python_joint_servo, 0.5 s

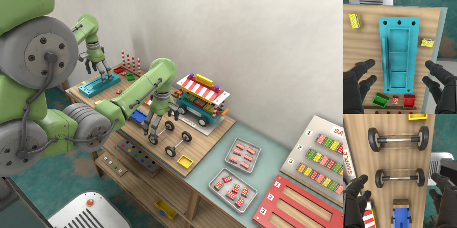R joints -5 -36 80 54 138 122 -38, 432 -166 82, 0 0 -100, -100 -2 0, 124, tips 18 -70 147, 18 70 147, -18 70 147, -18 -70 147. L joints 15 -16 60 58 46 -129 -57, 472 301 81, 0 0 -100, -3 100 0, 98, tips 18 57 147, 18 -57 147, -18 -57 147, -18 57 147. Torso joints 790. Base. Camera -24 -585 732, 56 46 -69, 66 -75 4
right.servo_j([-0.090, -0.624, 1.403, 0.937, 2.405, 2.131, -0.662])
right.gripper.move(0.124)
right.move_thumb(0.018, -0.070, 0.147)
right.move_index(0.018, 0.070, 0.147)
right.move_middle(-0.018, 0.070, 0.147)
right.move_ring(-0.018, -0.070, 0.147)
left.servo_j([0.259, -0.272, 1.054, 1.012, 0.809, -2.254, -0.992])
left.gripper.move(0.098)
left.move_thumb(0.018, 0.057, 0.147)
left.move_index(0.018, -0.057, 0.147)
left.move_middle(-0.018, -0.057, 0.147)
left.move_ring(-0.018, 0.057, 0.147)
torso.move(0.790)
base.move(0.000, 0.000, 0.000)

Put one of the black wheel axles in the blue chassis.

right.servo_j([-0.079, -0.582, 1.298, 0.934, 2.475, 2.026, -0.613])
right.move_index(0.018, 0.070, 0.146)
right.move_middle(-0.018, 0.070, 0.146)
right.move_ring(-0.018, -0.070, 0.146)
left.move_thumb(0.018, 0.056, 0.147)
